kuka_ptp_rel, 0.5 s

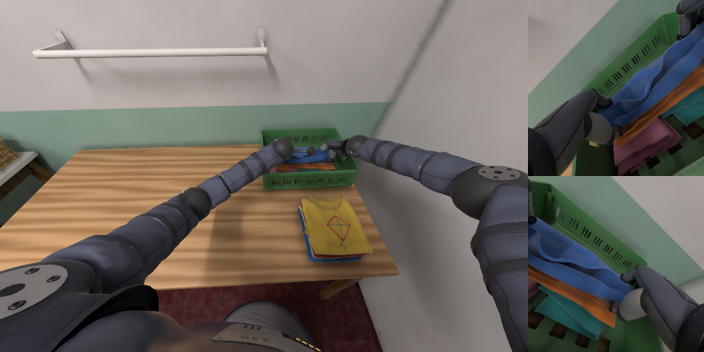R joints 86 18 -116 53 71 -25 43, 765 -117 82, 16 5 -99, 95 25 17, 8, tips 17 35 123, 21 59 125, 4 58 124, -13 55 122, -28 56 109. L joints 51 10 -51 71 6 -73 55, 704 77 80, 16 3 -99, -97 -17 -16, 9, tips 16 -34 124, 21 -58 125, 4 -58 124, -12 -54 122, -28 -90 109. Torso joints 686. Base. Head 14 48. Camera 127 19 616, 65 16 -74, 24 -97 0

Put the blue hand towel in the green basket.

R: PTP_REL {A1 -0.28, A2 -0.46, A3 1.10, A4 -1.56, A5 5.81, A6 -2.48, A7 -6.22}
R: GRIP(21.4)
R: SET_thumb({thumb_x -1.8, thumb_y -19.3, thumb_z 4.4})
R: SET_index({index_x 0.3, index_y 14.4, index_z 2.7})
R: SET_middle({middle_x -0.1, middle_y 11.7, middle_z 1.9})
R: SET_ring({ring_x 1.0, ring_y 12.5, ring_z 0.1})
R: SET_little({little_x -1.0, little_y 12.4, little_z 0.0})
L: PTP_REL {A1 0.59, A2 -0.59, A3 0.62, A4 -0.95, A5 2.24, A6 -1.68, A7 -1.51}
L: GRIP(21.4)
L: SET_thumb({thumb_x -0.6, thumb_y 20.7, thumb_z 4.5})
L: SET_index({index_x 0.3, index_y -15.7, index_z 1.7})
L: SET_middle({middle_x -0.1, middle_y -13.0, middle_z 1.5})
L: SET_ring({ring_x -0.9, ring_y -13.5, ring_z 0.8})
L: SET_little({little_x 1.0, little_y 16.8, little_z 0.5})
